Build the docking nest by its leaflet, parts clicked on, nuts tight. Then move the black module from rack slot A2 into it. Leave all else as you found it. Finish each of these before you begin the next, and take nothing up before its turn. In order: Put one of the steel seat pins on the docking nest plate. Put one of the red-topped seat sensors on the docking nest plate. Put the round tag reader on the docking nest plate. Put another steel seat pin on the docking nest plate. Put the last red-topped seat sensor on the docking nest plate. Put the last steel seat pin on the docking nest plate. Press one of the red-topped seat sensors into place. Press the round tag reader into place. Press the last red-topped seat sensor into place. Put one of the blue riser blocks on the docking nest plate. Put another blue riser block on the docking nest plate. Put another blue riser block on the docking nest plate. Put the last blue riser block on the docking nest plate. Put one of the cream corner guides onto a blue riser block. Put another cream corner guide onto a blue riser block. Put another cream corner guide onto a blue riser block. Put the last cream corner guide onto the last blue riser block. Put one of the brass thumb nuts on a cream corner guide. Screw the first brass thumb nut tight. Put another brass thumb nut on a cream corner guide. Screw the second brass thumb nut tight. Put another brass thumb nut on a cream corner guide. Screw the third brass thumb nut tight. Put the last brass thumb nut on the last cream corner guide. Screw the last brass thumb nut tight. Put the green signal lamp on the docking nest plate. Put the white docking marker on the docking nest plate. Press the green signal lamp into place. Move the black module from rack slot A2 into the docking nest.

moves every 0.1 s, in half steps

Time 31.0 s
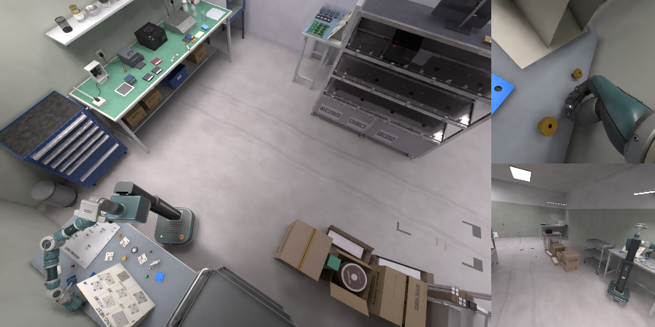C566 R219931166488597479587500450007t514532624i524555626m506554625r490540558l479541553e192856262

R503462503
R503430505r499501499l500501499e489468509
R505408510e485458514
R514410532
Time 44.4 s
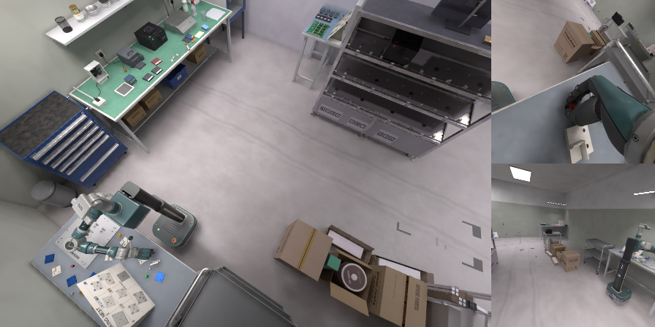C566 R319931250500600500600500500011t515533624i524558626m506560626r490540563l479540557e216871262

Rl500500498
Rr500500497l500500498
hold
Rr500501497l500501498
R503484500e497484495
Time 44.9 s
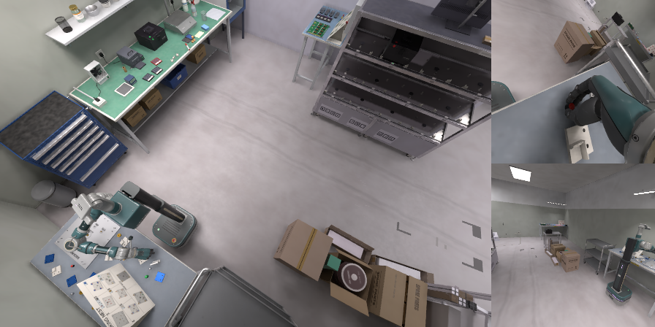C566 R319931250500600500600500500011t515533624i524557626m506559625r490540559l479540554e216871262

R503458500
R497426500500498500500r500501498l500501498
R489404503500496500500
R459410506500494500500
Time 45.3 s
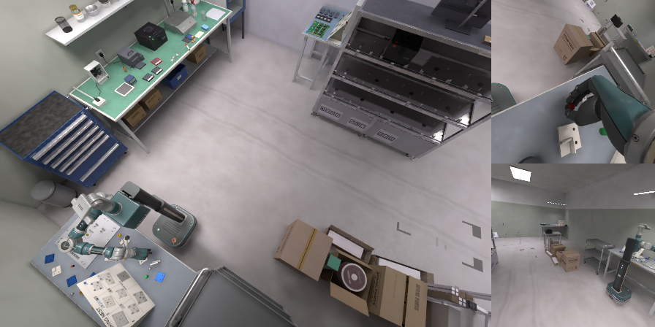C566 R318918249500600500600500501011t515533624i524557626m506559625r490542557l478542552e214862260

R420436511500492500500t500510497i499495498m500495498r499501499
R386466513501492501500t500511497i499494498m500494498
R373486515501494501500t501512496m500493497
R372498517501494501500e406490604
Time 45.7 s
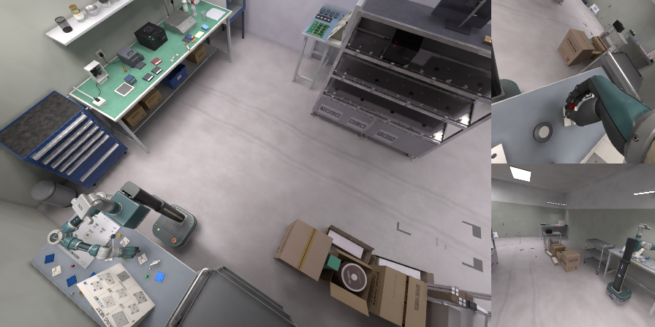C566 R298909252500600499600500506010t515533624i524557625m506559625r490542556l478542551e198856273

R372502517500492500500r500501500e414490614
R371502515501492501500e428494616
R371502515501492501500e441496616
R371504518501494501500e450494619
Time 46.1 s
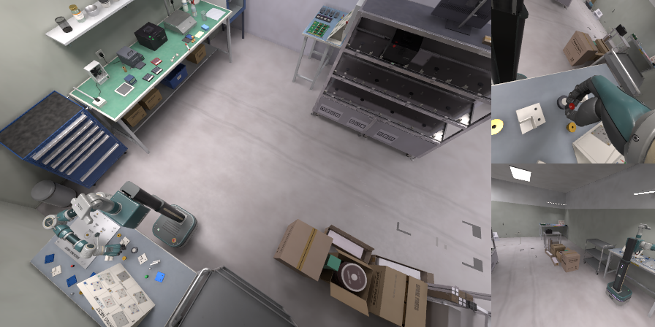C566 R275908255500600499599500510010t515533624i524557625m506559625r490543556l478542551e183855296

R371504521501494501500e461486613
R373502531501492501500
R379500545501492501500
R386502561501492501500
